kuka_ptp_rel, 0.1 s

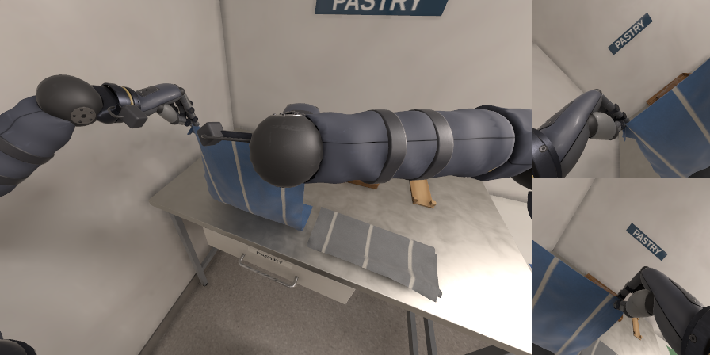R joints 107 11 -83 117 40 -111 97, 503 33 1230, 54 -4 -84, 84 -7 54, 0, tips 14 40 125, 17 52 126, 6 45 62, -10 43 56, -22 41 51. L joints 59 73 -33 119 69 -53 25, 558 288 1229, 51 -18 -84, -79 29 -54, 0, tips 12 -48 122, 22 -49 125, 3 -49 125, -13 -47 121, -27 -49 109. Torso joints 728. Base. Head 11 40. Camera 133 18 1450, 75 15 -64, 20 -98 0

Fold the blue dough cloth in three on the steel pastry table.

R: PTP_REL {A1 0.05, A2 -0.22, A3 -0.08, A4 0.13, A5 0.11, A6 -0.22, A7 0.30}
L: PTP_REL {A1 -0.25, A2 0.34, A3 0.02, A4 0.01, A5 0.20, A6 0.37, A7 -0.13}
